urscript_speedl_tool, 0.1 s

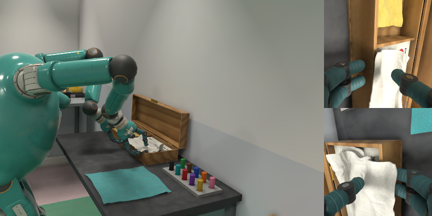R -68 438 1269, 56 76 32, -67 65 -36, 36, tips 0 -27 145, 12 26 147, -12 26 147. L -160 437 1425, 67 65 37, 57 -76 31, 34, tips 0 27 146, 12 -25 146, -12 -25 146. Base. Camera 508, 1 19 98, 100 -6 0

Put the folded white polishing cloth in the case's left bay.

speedl(in_tool([-0.001, -0.021, -0.014, 0.00, 0.00, 0.00]), a=5) # right
rq_move(182) # right
set_thumb([0.000, 0.000, 0.000]) # right
set_index([0.000, 0.000, 0.000]) # right
set_middle([0.000, 0.000, 0.000]) # right
speedl(in_tool([-0.003, 0.019, 0.001, 0.00, 0.00, 0.00]), a=5) # left
rq_move(185) # left
set_thumb([0.000, 0.000, 0.000]) # left
set_index([0.000, 0.000, 0.000]) # left
set_middle([0.000, 0.000, 0.000]) # left
set_base([0.000, 0.000, 0.00])
